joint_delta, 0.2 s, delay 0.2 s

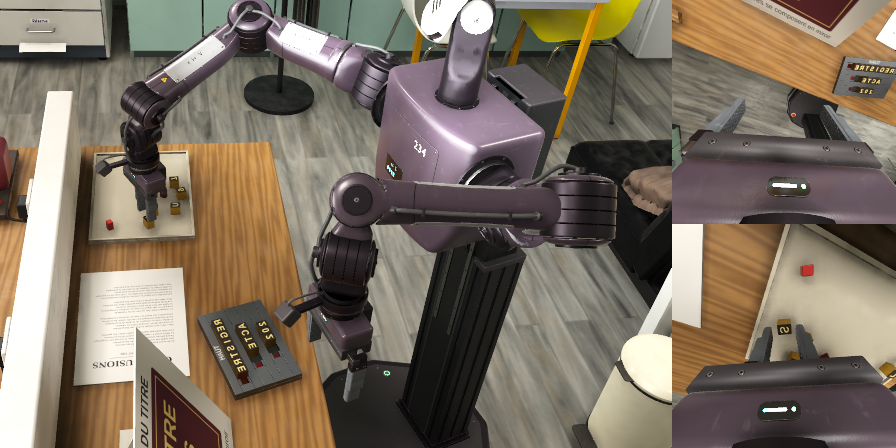R joints 105 53 -126 80 -68 13 -75, 527 -392 875, 0 0 -100, 19 -98 0, 33. L joints 157 45 -147 102 -82 40 127, 457 332 1127, 0 0 -100, 0 -100 0, 110. Torso joints 717. Base. Camera 881 973 2029, -41 -65 -64, -89 45 10

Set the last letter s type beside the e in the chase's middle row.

R494497501498505499502500 B500500500
